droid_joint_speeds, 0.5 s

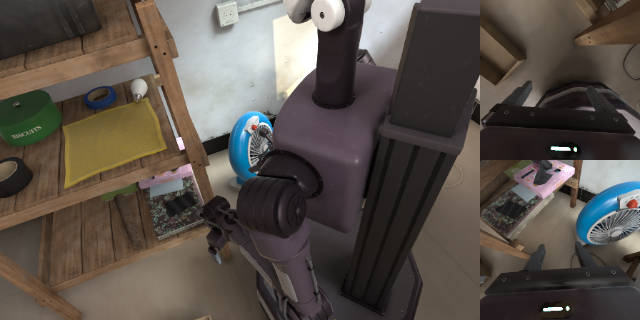R joints 52 57 -125 131 57 -63 -126, 372 -164 401, 70 2 -71, 3 -100 0, 60. L joints -20 8 -20 115 6 -93 16, 322 134 309, 0 0 -100, 0 -100 0, 110. Torso joints 308. Base. Camera -114 513 1285, 45 -54 -71, -84 -53 -13

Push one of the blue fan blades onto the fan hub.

[0.00, 0.00, 0.00, 0.00, -0.01, 0.00, 0.01, 0.46, 0.00, 0.00, 0.00, 0.00, 0.00, 0.00, 0.00, 0.00, 0.000, -0.206, -0.190, 0.006]
